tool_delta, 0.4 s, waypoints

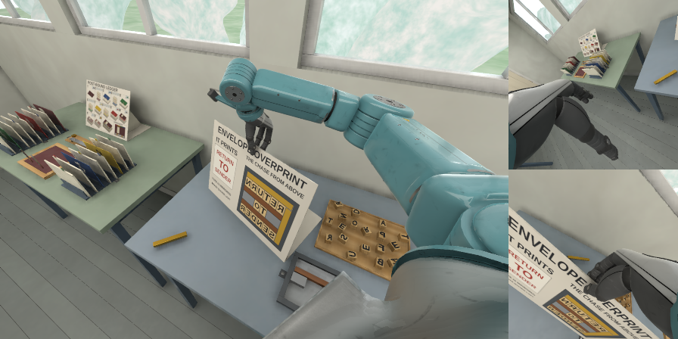R 2 363 477, -16 98 -14, 71 21 67, 0, tips 16 41 124, 24 53 125, 5 53 125. L -468 319 74, 0 100 0, 54 0 -84, 96, tips 15 12 123, 21 -106 124, 4 -106 125. Base. Head -33 43. Camera 698, 0 68 74, 100 0 0

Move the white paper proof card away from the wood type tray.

R422538486500503518500t504533482i495481490m500485491 L500500500500500500500 B500500500
